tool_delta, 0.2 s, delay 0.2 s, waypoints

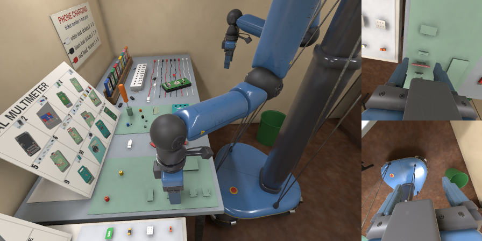R 255 410 974, 0 100 0, 36 0 93, 94. L -36 471 255, 0 100 0, -5 0 100, 60. Base. Camera 509, -3 65 76, 100 4 0

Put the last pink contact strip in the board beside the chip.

R500500500 L500500506500500500500 B500500500
